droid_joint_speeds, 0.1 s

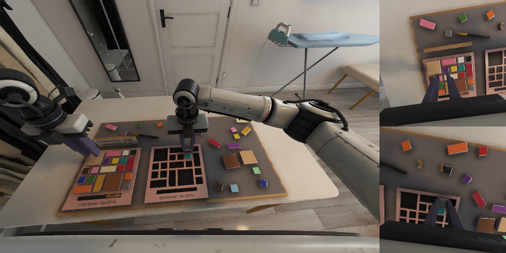R joints 74 11 -81 92 -105 96 -106, 423 8 847, -1 0 -100, 8 -100 0, 24. L joints 119 76 -122 122 -86 83 -131, 363 345 905, 0 0 -100, 8 -100 0, 22. Torso joints 339. Base. Head 0 50. Camera 147 0 1304, 64 0 -77, 0 -100 0

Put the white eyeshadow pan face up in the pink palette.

[-0.05, 0.03, -0.04, 0.00, -0.05, -0.06, -0.01, 0.87, 0.00, 0.00, 0.00, 0.00, 0.00, 0.00, 0.00, 0.83, 0.000, 0.000, 0.000, 0.00, 0.00, 0.00]
